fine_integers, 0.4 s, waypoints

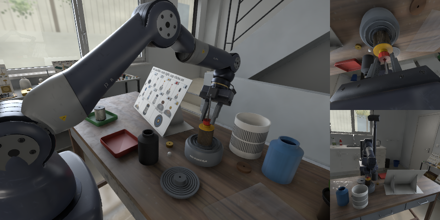R 582 -55 163, -47 -8 -88, 15 -99 1, 31. Base. Camera 104 -372 438, 59 70 -40, 77 -64 3
58171,-5451,16311,29960,2288,-7565,3076,0,0,0

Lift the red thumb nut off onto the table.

58325,-5554,16355,25596,12621,-6513,0,20,-1,-1
